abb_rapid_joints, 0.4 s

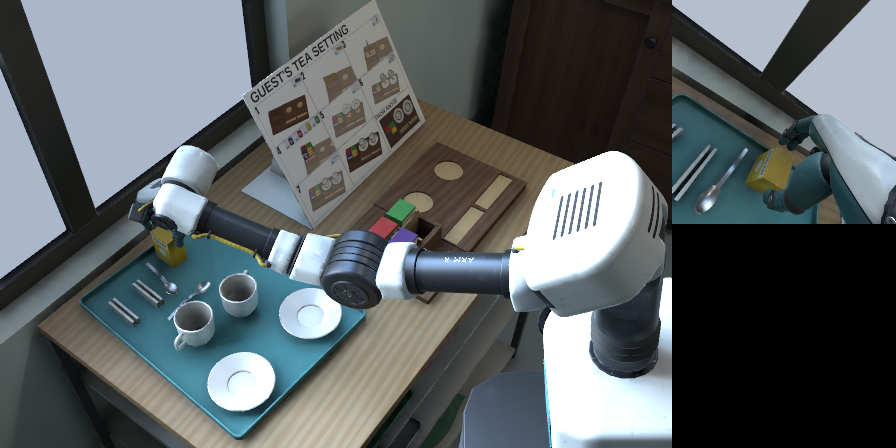R joints 76 12 43 -10 -74 25, 745 -408 79, -1 0 -100, 83 -56 -1, 61, tips 15 9 124, 24 85 126, 6 85 126, -10 41 66, -21 39 59. Torso joints 178. Base. Camera 311 469 1061, 9 -68 -72, -99 -12 -1
MoveAbsJ [76.0,12.0,42.9,-9.9,-73.7,24.8], vmax, fine, tool0;
g_MoveTo 61.4;
Set_thumb [14.7,8.8,124.4];
Set_index [23.9,85.0,125.9];
Set_middle [6.3,85.3,125.5];
Set_ring [-9.7,40.5,66.2];
Set_little [-21.0,38.8,59.3];
Set_torso [178.2];
Set_base [0.0,0.0,0.0];

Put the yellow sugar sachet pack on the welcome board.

MoveAbsJ [75.6,12.1,43.1,-9.9,-73.4,24.9], vmax, fine, tool0;
g_MoveTo 60.0;
Set_thumb [14.7,11.3,124.4];
Set_index [23.9,83.4,125.9];
Set_middle [6.3,82.9,125.5];
Set_ring [-9.7,40.6,66.4];
Set_little [-20.7,38.7,59.2];
Set_base [-0.1,0.2,0.0];
